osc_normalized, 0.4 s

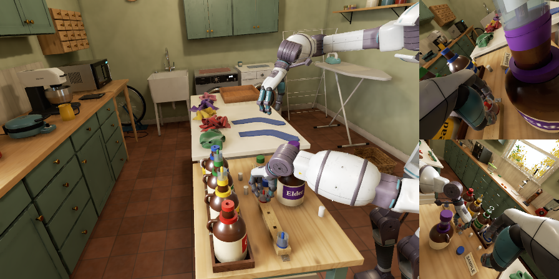R 620 -200 318, 0 0 -100, 87 50 0, 41, tips 22 27 153, 34 89 155, 9 88 154. L 711 13 28, 0 0 -100, -50 87 0, 27, tips 22 -33 153, 34 -81 155, 9 -79 154. Camera 925 804 664, -2 -91 -42, -100 6 -8

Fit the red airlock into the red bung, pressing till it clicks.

[0.000, 0.000, 0.000, 0.000, 0.000, 0.000, 0.32, 0.000, 0.000, 0.000, 0.000, 0.000, 0.000, 0.000, 0.000, 0.000, 0.012, 0.012, 0.298, 0.000, 0.000, 0.000, 0.81, 0.000, -0.025, -0.012, -0.004, 0.014, -0.004, -0.001, 0.008, -0.002]
